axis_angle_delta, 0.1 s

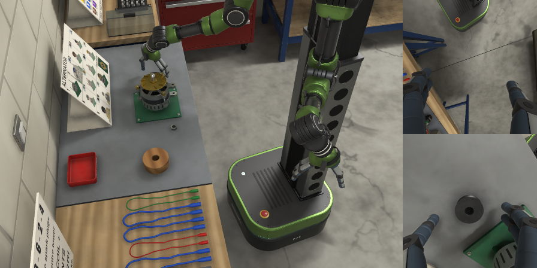R 497 -447 45, -2 2 -100, -63 77 2, 110, tips 0 -64 145, 12 63 147, -12 63 147. L 199 480 256, 0 0 -100, -81 59 0, 126, tips 0 75 145, 12 -74 147, -12 -74 147. Base. Camera 798 1129 1439, -20 -62 -76, -94 34 -3

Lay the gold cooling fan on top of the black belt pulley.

right position: -0.8 2.1 5.0; rotation: 0.02 0.05 1.00 1.0; gripper: 12.0; thumb: 0.0 -0.5 0.0; index: 0.0 0.5 0.0; middle: 0.0 0.5 0.0
left position: 0.0 0.0 0.0
